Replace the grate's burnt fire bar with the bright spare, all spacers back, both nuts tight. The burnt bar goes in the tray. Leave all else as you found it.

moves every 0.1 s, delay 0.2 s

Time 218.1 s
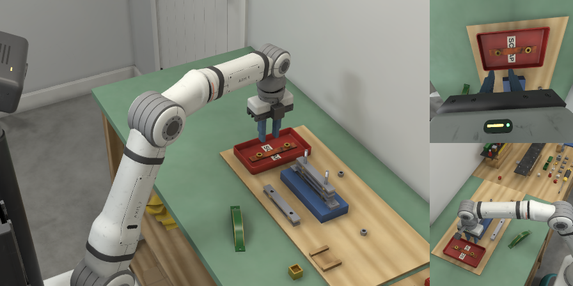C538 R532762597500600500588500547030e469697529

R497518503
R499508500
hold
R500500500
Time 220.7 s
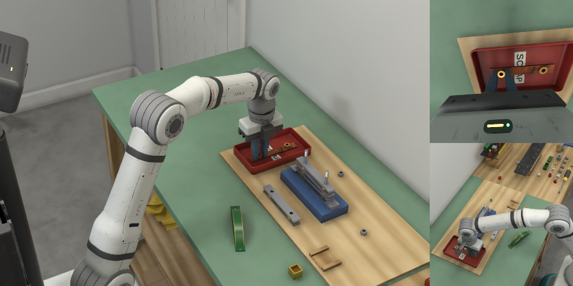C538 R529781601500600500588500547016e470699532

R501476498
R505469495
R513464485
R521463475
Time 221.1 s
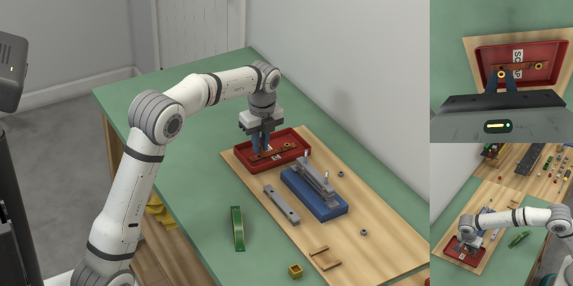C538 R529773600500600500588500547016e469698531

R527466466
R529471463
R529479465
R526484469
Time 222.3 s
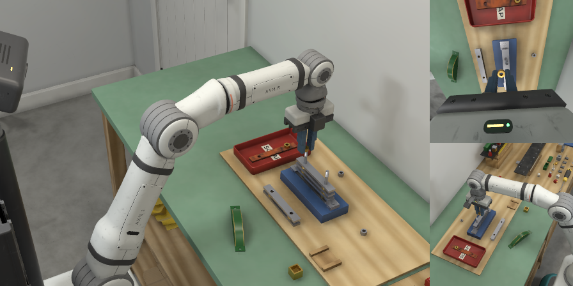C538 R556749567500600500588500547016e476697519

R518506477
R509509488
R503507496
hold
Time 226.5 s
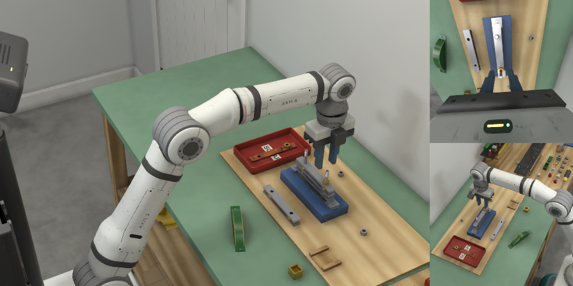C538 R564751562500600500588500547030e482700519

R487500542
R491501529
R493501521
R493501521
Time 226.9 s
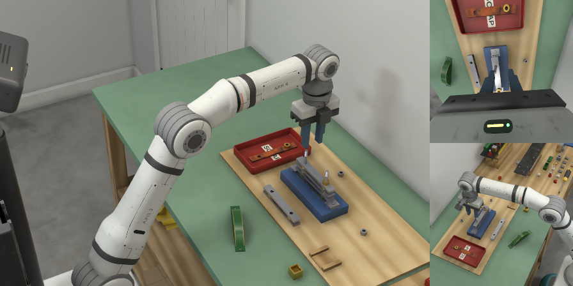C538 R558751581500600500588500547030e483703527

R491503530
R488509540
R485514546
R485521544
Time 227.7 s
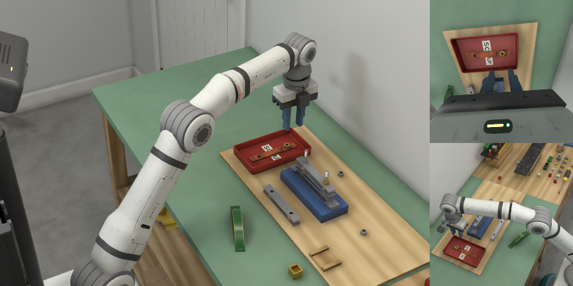C538 R550760607500600500588500547030e484711541

R499520503
R500510500
hold
hold
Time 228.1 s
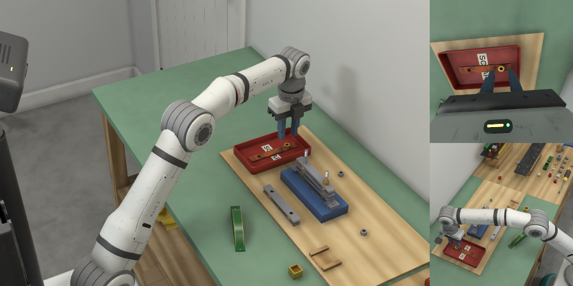C538 R548773612500600500588500547030e484713544

hold
R500500500
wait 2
R500503499
R500507499
R500512499
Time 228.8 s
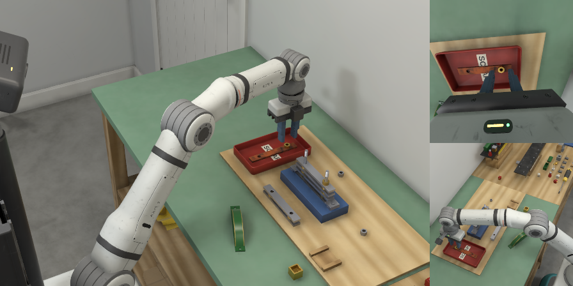C538 R548774612500600500588500547030e484713544

R500514499
R500512499
R500508500
R500504500
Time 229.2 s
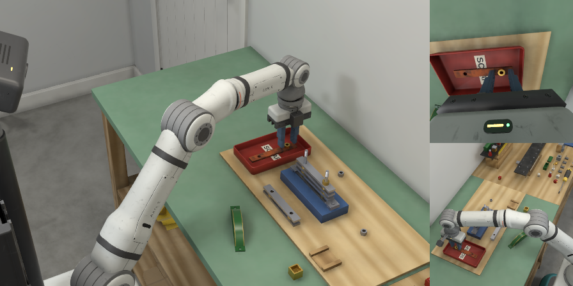C538 R548779612500600500588500547030e485713544

hold
hold
R500500500500500500470
hold
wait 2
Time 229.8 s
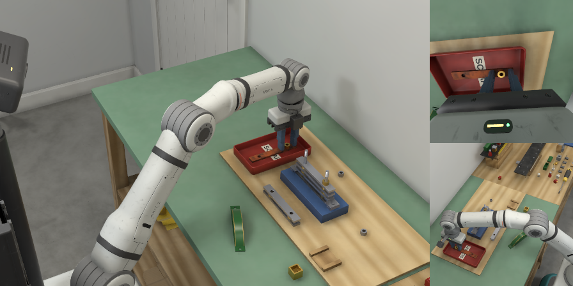C538 R548781612500600500588500547030e485713544

hold
hold
hold
hold
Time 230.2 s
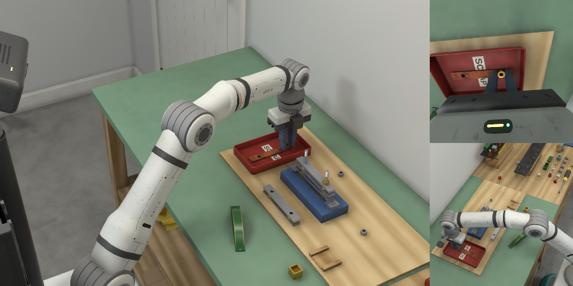C538 R548781612500600500588500547016e485713544

R500493500
R500486499
R501478493
R503473485
R505467473
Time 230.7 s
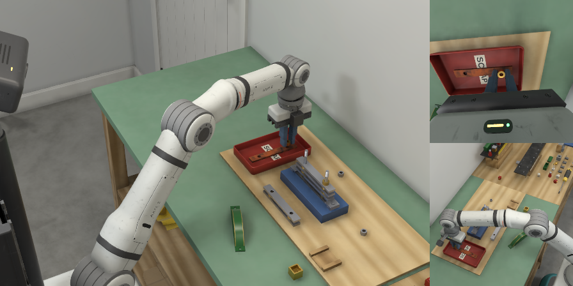C538 R548777612500600500588500547016e485713544

R507465464
R507469464
R506475471
R504484480
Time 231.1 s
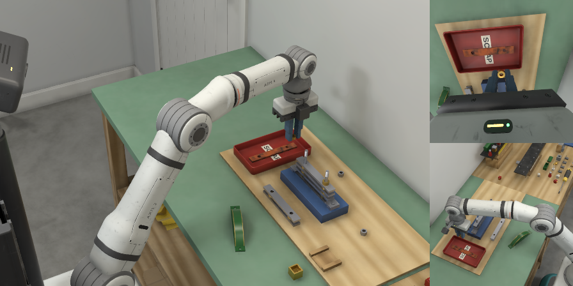C538 R551764600500600501588500547016e483708537

R503488484
R504485480
R506479472
R507478464
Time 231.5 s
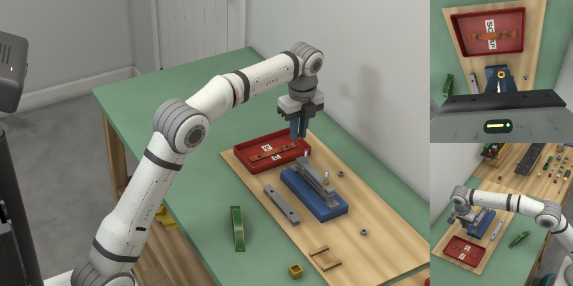C538 R552757591500600500588500547016e482704531

R507483462
R505494472
R503504485499500500500
R501507496
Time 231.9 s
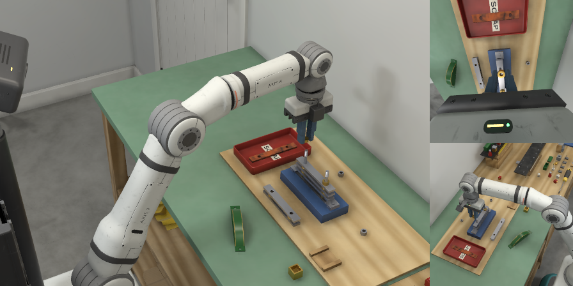C538 R555749577500600501588500547016e480700524

hold
R500500499
hold
R500500500
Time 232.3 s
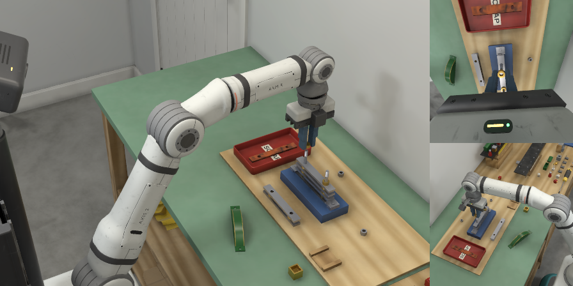C538 R556751574500600500588500547016e479699522

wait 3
R500503500
R500507500
R500509500
R500508500
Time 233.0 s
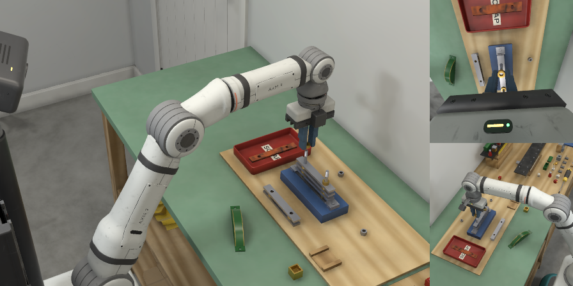C538 R556751574500600500588500547016e479699522

R500506500
R500506500
hold
R500501500
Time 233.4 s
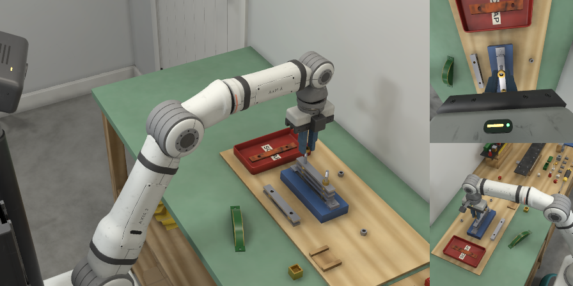C538 R556755574500600500588500547016e479699522

hold
hold
R500505500
R499511500
R500516500
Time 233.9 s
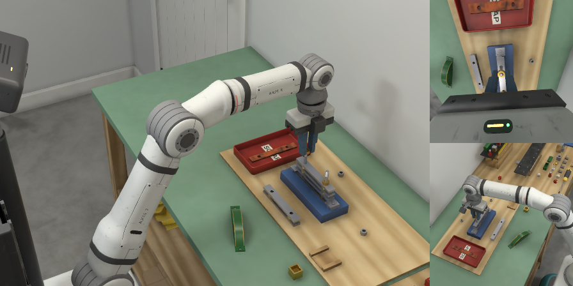C538 R556756574500600500588500547016e479699522

R499518500
R500515500
R500510500
R500504500
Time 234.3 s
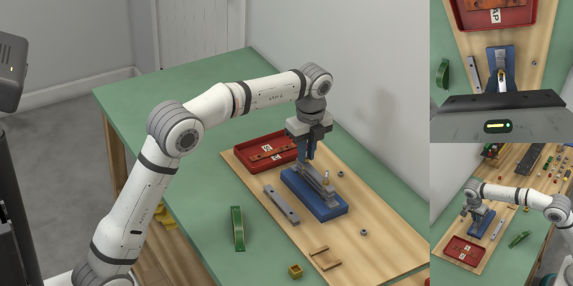C538 R556763574500600500588500547016e479699522

hold
hold
R500500500500500500514
hold
hold
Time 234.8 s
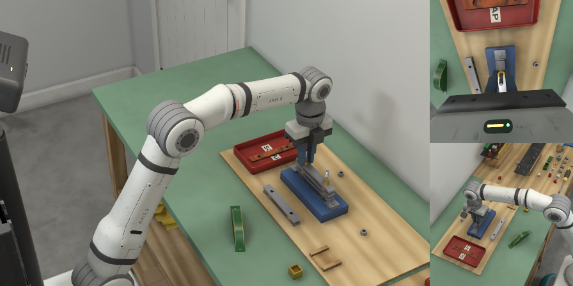C538 R556764574500600500588500547016e479699522

hold
hold
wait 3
R500494500
R500485500
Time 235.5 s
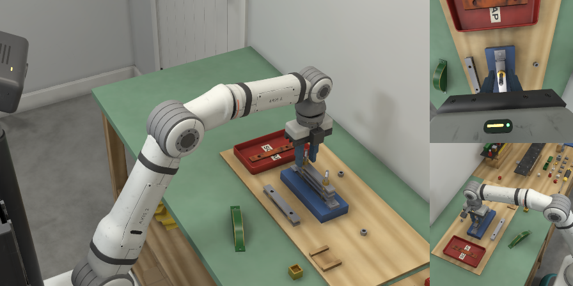C538 R556764574500600500588500547030e479699522

R499472500
R499464499500500500504
R495465494
R491475487
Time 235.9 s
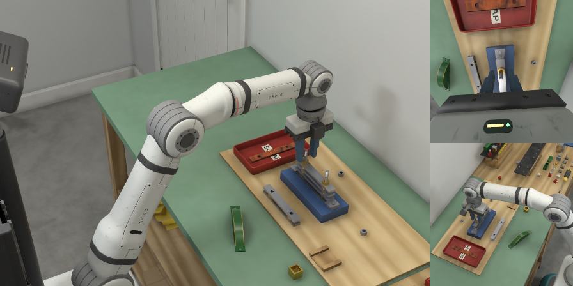C538 R556758575500600500588500547030e479699522

R484497478
R480520472
R477535470
R478540471
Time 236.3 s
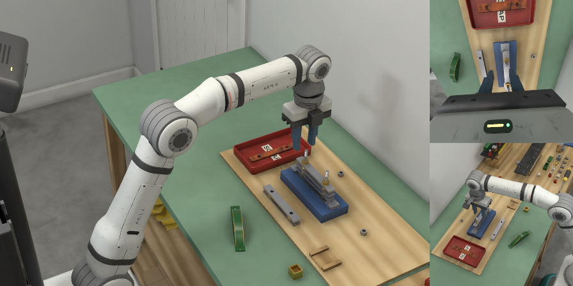C538 R552749569500600500588500547034e474696518

R480540474
R483536478
R488527485
R494518492
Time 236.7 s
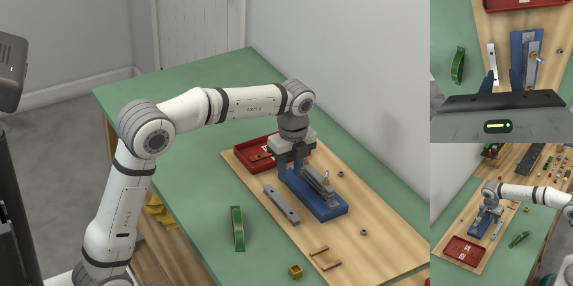C538 R543765558500600500588500547034e465690510

R498509497
hold
hold
hold
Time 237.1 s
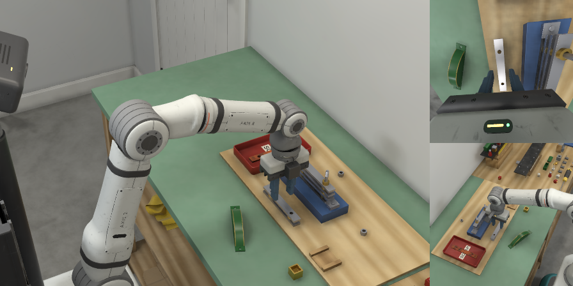C538 R540773553500600500588500547034e462689509

hold
R500505499
R500511499
R500518499
R500521500
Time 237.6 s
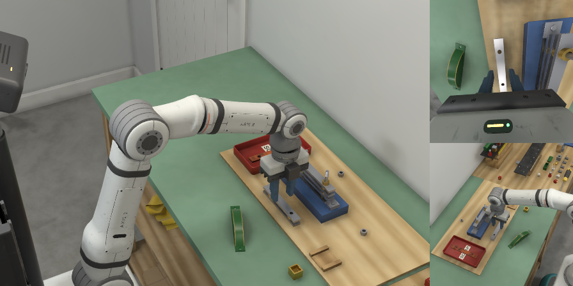C538 R540775553500600500588500547034e463689509

R499518500
R500512500
hold
R500502499
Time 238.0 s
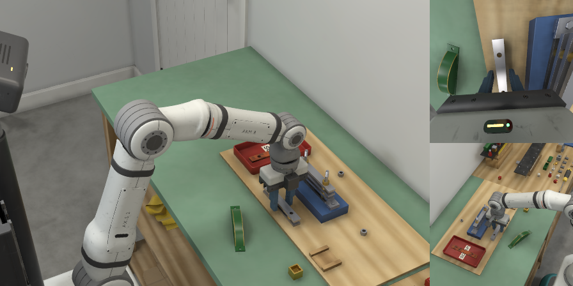C538 R540782553500600500588500547034e465690510

hold
R500500500500500500466
hold
hold
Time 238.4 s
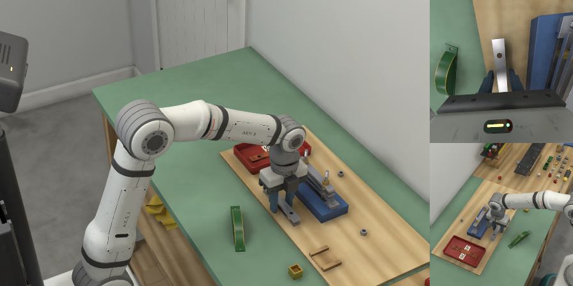C538 R540783553500600500588500547034e465690510

hold
hold
hold
hold
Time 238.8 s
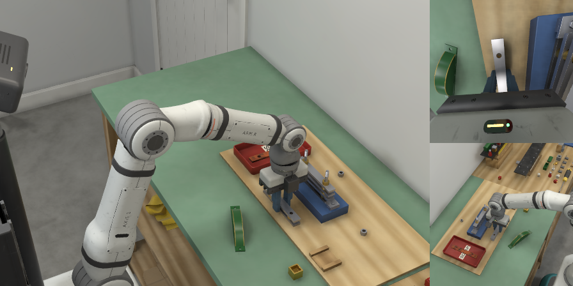C538 R540783553500600500588500547020e465690510

hold
R499495500
R500490500
R502481501
R504474502
R509464505
R515458508
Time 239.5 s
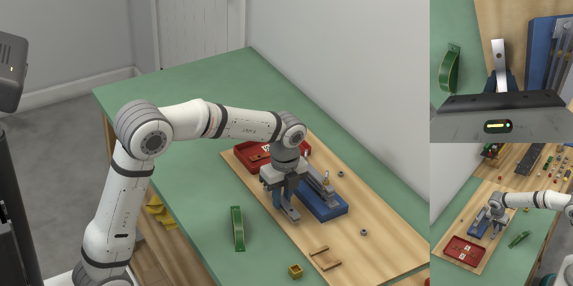C538 R541780553500600500588500547020e464690510

R521455511
R523455512
R524457513
R525461514
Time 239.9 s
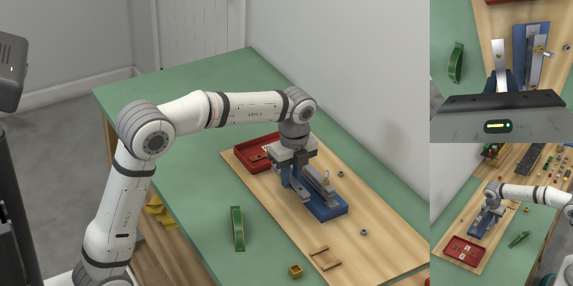C538 R546763556500600500588500547020e466691511

R524470513
R522480512
R516497508
R510511506
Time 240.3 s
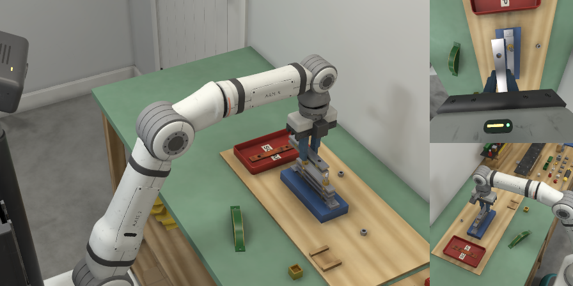C538 R556747562500600499588501547020e476696516

R504514503
R501510501
hold
R500501499
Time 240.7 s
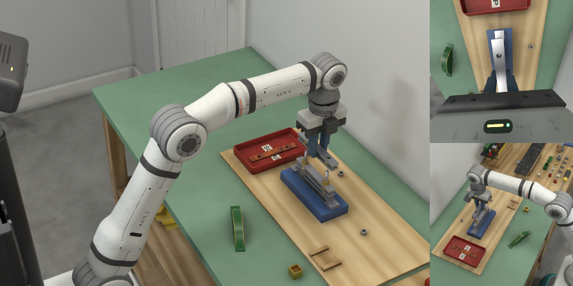C538 R561750564500600499588501547020e481699519

hold
hold
hold
R499502500
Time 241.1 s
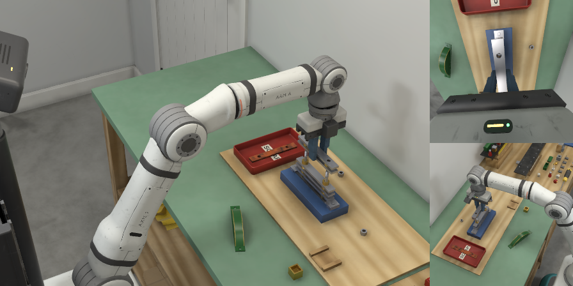C538 R561751564500600500588500547020e481699518

R499505500
R500507500
R500507500
R500507500
R499507500
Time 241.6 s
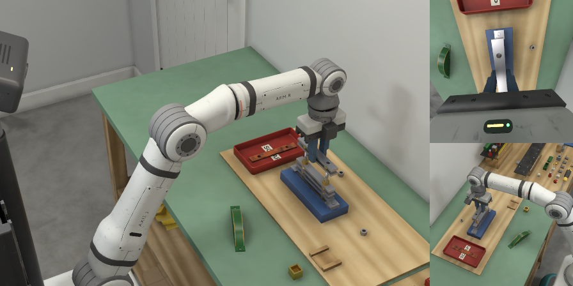C538 R561753564500600500588500547020e480699518

R500506500
R500506500
hold
hold
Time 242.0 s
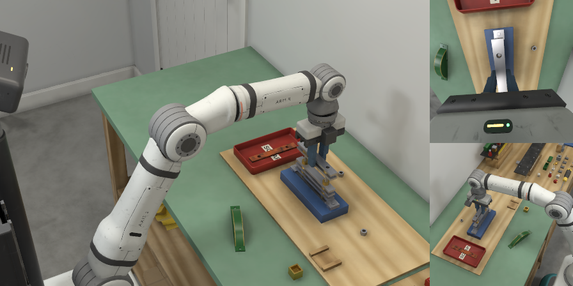C538 R561757564500600500588500547020e480699518

hold
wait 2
R500502499
R500504499
R500507500
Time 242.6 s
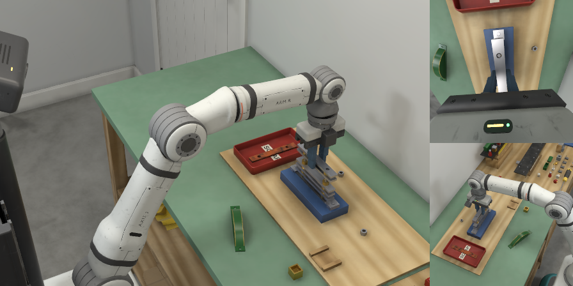C538 R561758564500600500588500547020e480699518

R499509500
R499508500
R500504500
R500501500
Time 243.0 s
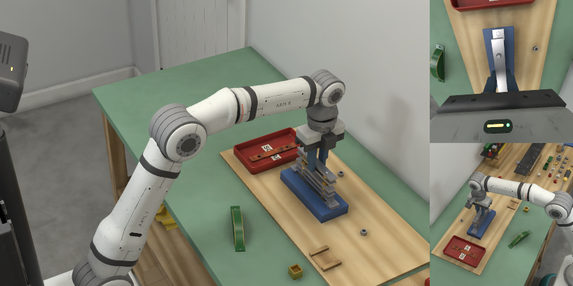C538 R561761564500600500588500547020e480699518

hold
hold
R499500500500500500514
hold
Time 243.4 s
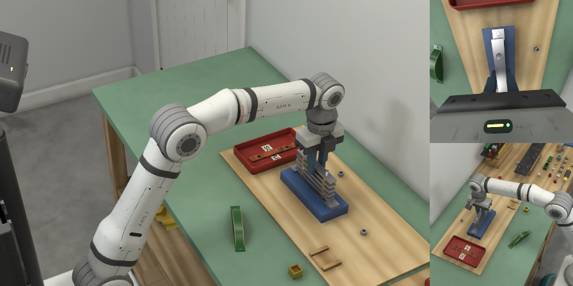C538 R561762564500600500588500547020e481699518

hold
hold
hold
hold
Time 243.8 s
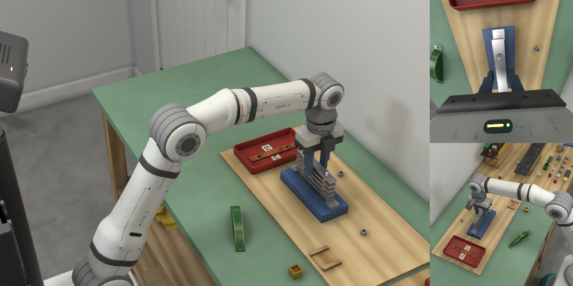C538 R561762564500600500588500547034e480699518

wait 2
R500493500
R500484500
R501471500501499500500
R502463502500495500497
R507470506500480500500
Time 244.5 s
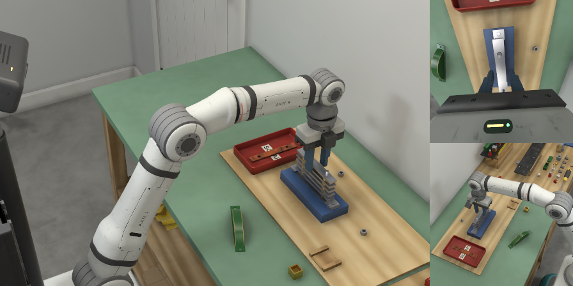C538 R561758564500600500588500547034e480699518

R513485513500464500500
R518504517500451500500
R520517519500444500500
R521526519500440500500
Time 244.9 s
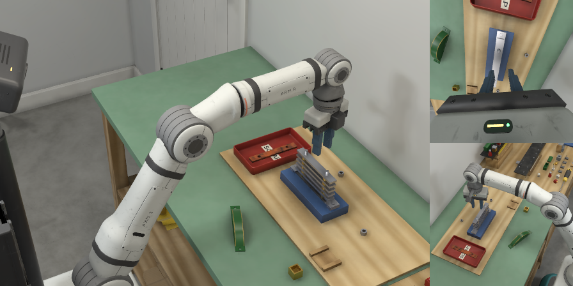C538 R566749569500600500558500582031e486703522

R522531520500440500500
R521534520500440500500
R520534520500441500500
R519532518500446500500
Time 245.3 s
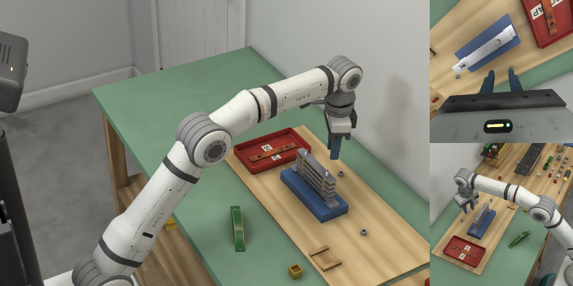C538 R574759576500600500487500599031e493710527

R516530515500454500500
R511523509500469500500
R505515505500482500500
R502507502
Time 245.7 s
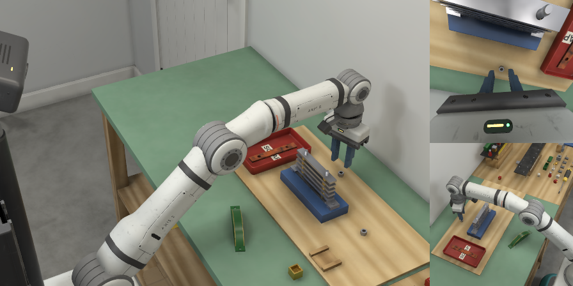C538 R581773583500600500424500565031e502721533

hold
hold
hold
hold
